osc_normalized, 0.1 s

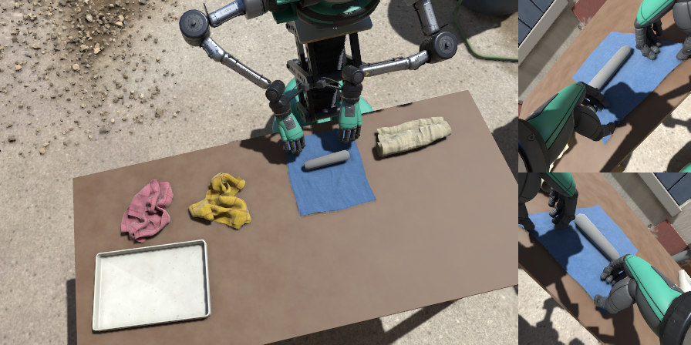R 439 -256 820, 1 0 -100, 97 25 1, 35, tips 15 22 124, 21 71 125, 4 72 125, -12 72 121, -28 75 109. L 443 -83 823, 0 0 -100, -96 28 0, 35, tips 15 -22 124, 21 -71 126, 4 -72 125, -13 -72 122, -28 -74 109. Base. Camera 1146 -445 2154, -42 3 -91, 21 97 -7

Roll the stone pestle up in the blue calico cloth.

[0.000, 0.000, -0.006, 0.000, 0.000, 0.000, 0.27, 0.000, 0.000, 0.000, 0.000, 0.000, 0.000, 0.000, 0.000, 0.000, 0.000, 0.000, 0.000, 0.000, 0.000, 0.000, 0.000, 0.000, -0.007, 0.000, 0.000, 0.000, 0.26, 0.000, 0.000, 0.000, 0.000, 0.000, 0.000, 0.000, 0.000, 0.000, 0.000, 0.000, 0.000, 0.000, 0.000, 0.000, 0.000, 0.000, 0.000]
